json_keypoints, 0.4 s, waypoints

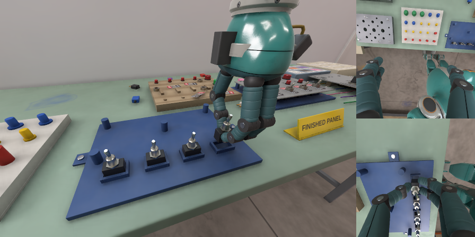R 328 -158 52, 0 0 -100, -100 0 0, 11, tips 0 -16 145, 12 13 146, -12 13 146. L 306 315 391, 0 0 -100, 0 -100 0, 126, tips 0 75 145, 12 -74 147, -12 -74 147. Base. Head -18 33. Camera 192 -27 180, 80 -26 -55, -30 -95 0
{"right": {"points": [328.2, -158.2, 171.8, 343.7, -158.1, 51.8, 312.6, -158.1, 51.8], "thumb": [0.0, -15.6, 145.4], "index": [11.5, 12.7, 146.5], "middle": [-11.5, 12.5, 146.5]}, "left": {"points": [305.6, 314.8, 510.9, 305.9, 241.9, 390.8, 306.1, 388.0, 391.0], "thumb": [0.0, 75.1, 145.4], "index": [11.5, -74.1, 146.5], "middle": [-11.5, -74.1, 146.5]}, "base": [0.0, 0.0, 0.000], "head": [-0.309, 0.577]}

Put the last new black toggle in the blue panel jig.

{"right": {"points": [329.8, -157.7, 161.2, 337.6, -158.9, 41.0, 317.6, -159.1, 41.4], "thumb": [0.0, -5.1, 141.5], "index": [11.5, 4.7, 143.6], "middle": [-11.5, 4.6, 143.5]}, "left": {"points": [305.7, 314.8, 511.0, 306.0, 241.9, 390.9, 306.2, 388.0, 391.1]}, "base": [0.1, 0.0, 0.000], "head": [-0.309, 0.574]}
